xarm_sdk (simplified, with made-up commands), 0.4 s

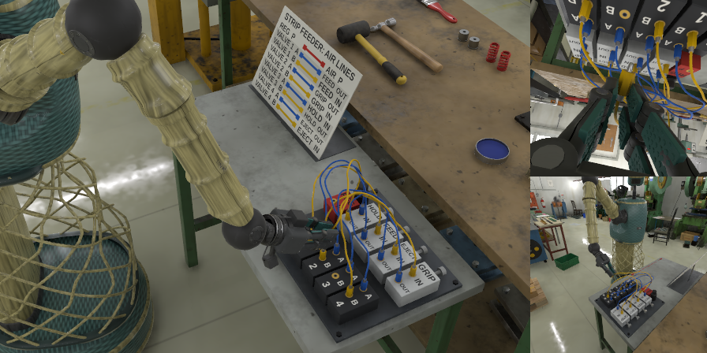R 722 -535 943, 79 29 -55, -30 95 7, 13. Base. Camera 431 -1490 2052, 12 72 -69, 99 -16 0
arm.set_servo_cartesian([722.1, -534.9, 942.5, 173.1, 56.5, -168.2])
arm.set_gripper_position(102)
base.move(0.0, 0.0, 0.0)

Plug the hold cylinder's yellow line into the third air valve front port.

arm.set_servo_cartesian([734.2, -540.6, 884.4, 176.5, 67.9, -165.3])
arm.set_gripper_position(0)
